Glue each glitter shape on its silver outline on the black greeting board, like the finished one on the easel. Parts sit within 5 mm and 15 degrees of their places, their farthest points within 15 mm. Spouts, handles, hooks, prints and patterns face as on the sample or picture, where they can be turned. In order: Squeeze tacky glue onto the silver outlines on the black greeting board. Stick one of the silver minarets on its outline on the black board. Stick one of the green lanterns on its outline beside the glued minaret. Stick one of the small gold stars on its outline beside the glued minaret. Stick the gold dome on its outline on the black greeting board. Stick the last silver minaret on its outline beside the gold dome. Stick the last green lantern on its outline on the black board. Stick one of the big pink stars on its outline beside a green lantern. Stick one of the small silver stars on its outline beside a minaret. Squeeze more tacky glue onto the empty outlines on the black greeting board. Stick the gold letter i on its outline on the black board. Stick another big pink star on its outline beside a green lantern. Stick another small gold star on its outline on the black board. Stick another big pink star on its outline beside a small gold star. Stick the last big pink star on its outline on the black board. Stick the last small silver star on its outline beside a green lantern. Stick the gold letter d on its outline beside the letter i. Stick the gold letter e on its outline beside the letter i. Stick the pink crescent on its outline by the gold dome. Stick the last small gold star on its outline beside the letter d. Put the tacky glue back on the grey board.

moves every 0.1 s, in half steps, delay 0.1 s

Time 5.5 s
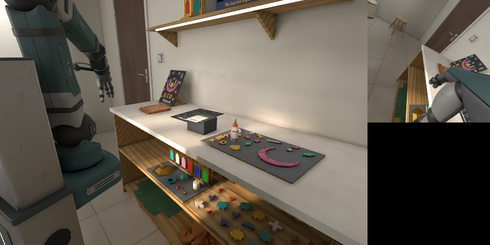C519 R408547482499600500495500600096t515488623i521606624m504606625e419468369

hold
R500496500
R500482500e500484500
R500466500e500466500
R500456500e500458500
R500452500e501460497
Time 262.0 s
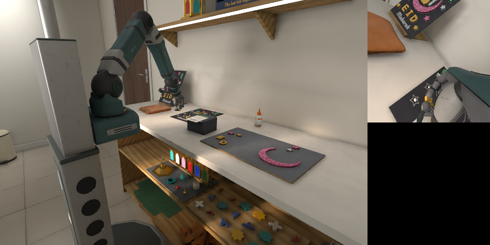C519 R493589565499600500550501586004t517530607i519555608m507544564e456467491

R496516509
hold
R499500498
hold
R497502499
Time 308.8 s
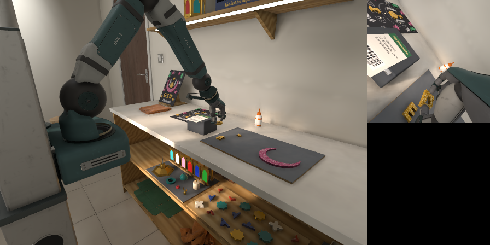C519 R541575468511599493569498572018t517523607i517569608m506544565e470458412

R475460622511498510500
R470472625511498510500
R465488625511498510500
R461504626511500510500
R459520622511500510500
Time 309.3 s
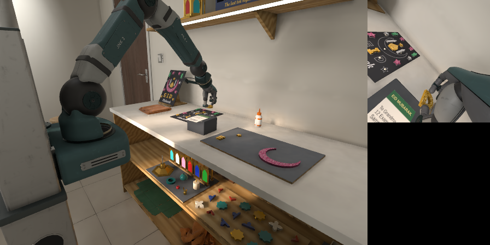C519 R534565501501600502568498574018t517523607i517569608m506544565e468463423

R457536619511500510500
R457552612511502510500
R458566606510504513500
R462568592509504511500
R467564578508504509500
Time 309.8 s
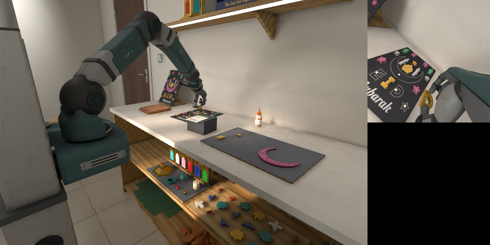C519 R523576533490599510569499572018t517523607i517569608m506544565e469479441

R475556557507504508500
R485550534
R493536516503502501500
R498516504503502501500
R500502500
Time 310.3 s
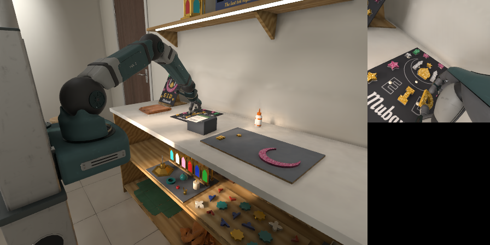C519 R517590547485598515571500570018t517523607i517569608m506544565e469494451

hold
hold
R501504497504506502500
R500508496508512505500
R500512496506510506500
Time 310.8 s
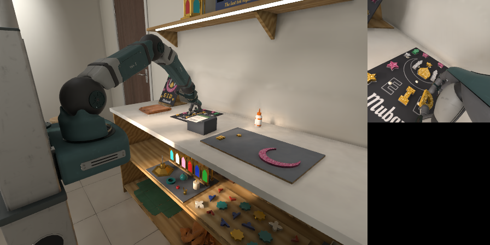C519 R517591547484597518573499568018t517523607i517569608m506544565e470494451

R502516499504506502500
R502518499
R500518500
R500512500
R500508500
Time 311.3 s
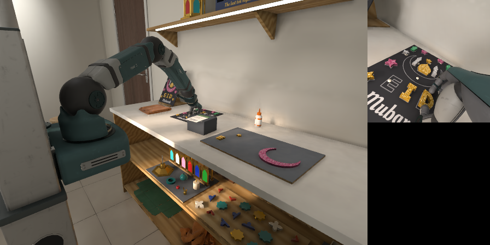C519 R517595547483596521576499565018t517523607i517569608m506544565e470495451

hold
hold
R500502500t499501499i501497499
Ri500499500
Rt500499500i500501500
Rt500496500i500503500
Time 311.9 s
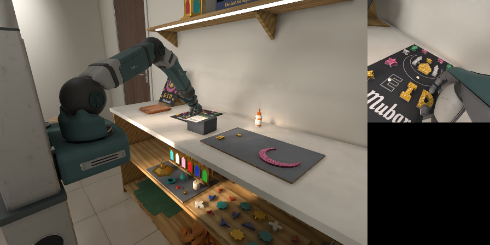C519 R517596547483596521576499565018t517523606i517569608m506544565e470496451

Rt500495501i500504500
Rt499497500i499505500m500500502
Ri499503500m500499505
Rm500500506
Rm500500506
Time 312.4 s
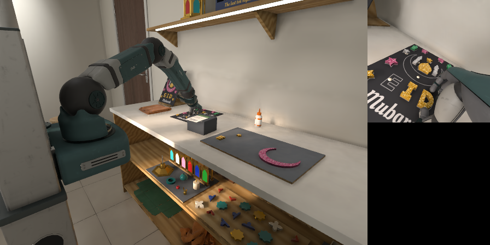C519 R517596547483596521576499565024t516519607i516574608m506544568e470496451

Rm500500505
hold
hold
R500472493
R499446479497500499500
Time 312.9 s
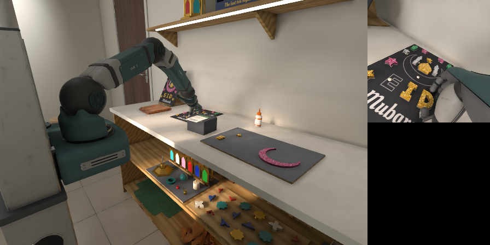C519 R517596547483596521576499565024t516519606i516574608m506544574e470496451

R500430449495498496500
R501428420494496494500
R502428401493496492500
R500434395491496493500
R503442391491498493500
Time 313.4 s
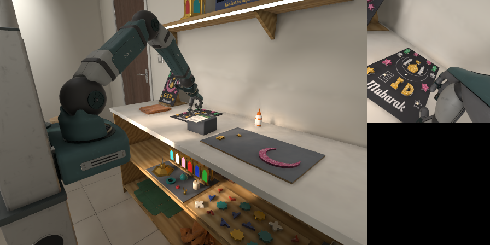C519 R517577528488598517574498567024t516519606i516574608m506544574e467476440

R506448389491498493500
R511456386491500493500
R518466385490502494500
R526484384490506494500
R536504385490508494500
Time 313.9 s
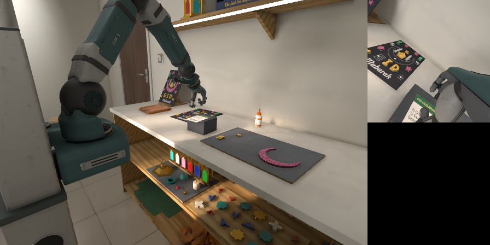C519 R520565497494599510575498567024t516519606i516574608m506544574e461458420

R549526394490508494500
R557546403490508494500
R565564417491508496500
R567572430491508496500
R561570443492506495500
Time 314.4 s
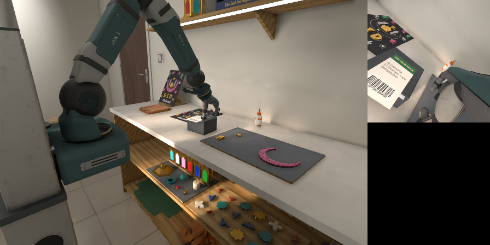C519 R534576471499600502580500561024t516519606i516574608m506544574e467457413

R550562454492502495500
R533550469
R518540483
R508522490499502498500
hold
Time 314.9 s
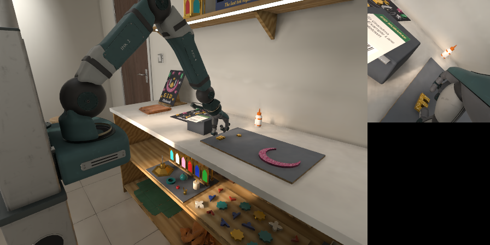C519 R543591463501600497581501559024t516519606i516574608m506544574e479466415

R501500497500500500500
R500500500
R500502500
R500506500
R500512500
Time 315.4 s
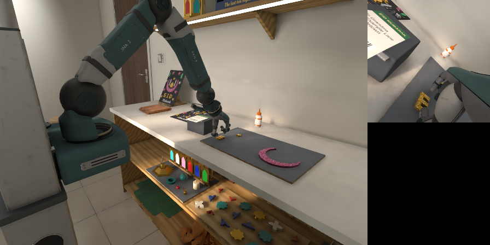C519 R543591462501600497581501559024t516519606i516574608m506544574e480466415

R498518501
R498518501
R500514500
R500510500
R500506500
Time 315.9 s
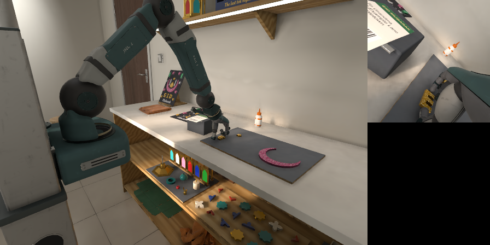C519 R543596463501600497581501559024t516519606i516574608m506544574e482469417

hold
hold
Rt501504500i501495500
hold
Ri501495500
Rt500498500i500499500
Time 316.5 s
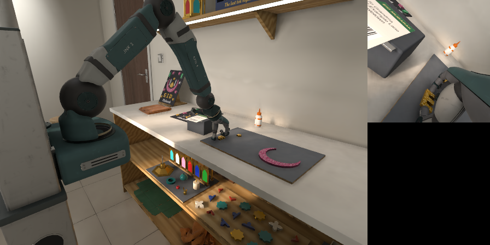C519 R543596463501600497581501559020t517522606i517570608m506544574e482469417

Rt499500499i500498499m500500499
Rt499501499i500497498m500500497
Rt500503499
Rt501504499i501497499m500500497
Rm500500497
Ri500496500m500500497
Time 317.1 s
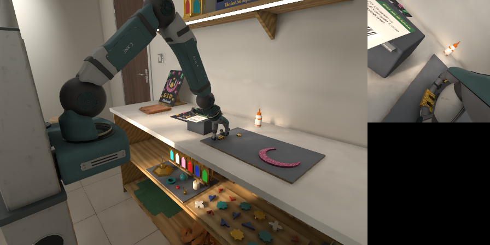C519 R543596463501600497581501559019t517522606i517569607m506544571e482469417

Ri500496499m500500497
R500496500t499502500m500500497
R499470503502500499500
R496442512m500501497
R484418535504498502500
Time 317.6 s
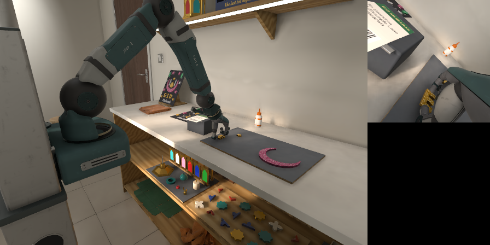C519 R543593463502600498581500559019t517523607i517570608m506544566e481467416

R475408559507498503500
R466414580508496505500
R462426592508494505500
R456446603508492505500
R453462612508490505500
